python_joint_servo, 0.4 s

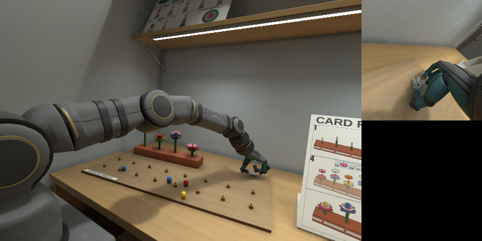R joints 7 74 -24 37 -1 40 59, 698 -217 17, 18 10 -98, 46 -89 0, 24, tips 13 14 90, 13 64 91, 5 36 62. Torso joints 497. Base. Camera -11 -340 314, 83 54 -16, 55 -83 5
arm.servo_j([0.127, 1.287, -0.414, 0.639, -0.011, 0.691, 1.028])
arm.gripper.move(0.024)
arm.move_thumb(0.013, 0.014, 0.090)
arm.move_index(0.013, 0.064, 0.091)
arm.move_middle(0.005, 0.036, 0.062)
torso.move(0.497)
base.move(0.000, 0.000, 0.000)

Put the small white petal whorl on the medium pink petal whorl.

arm.servo_j([0.126, 1.293, -0.415, 0.634, -0.011, 0.689, 1.031])
arm.gripper.move(0.018)
arm.move_thumb(0.013, 0.018, 0.090)
arm.move_index(0.013, 0.059, 0.091)
arm.move_middle(0.005, 0.036, 0.061)
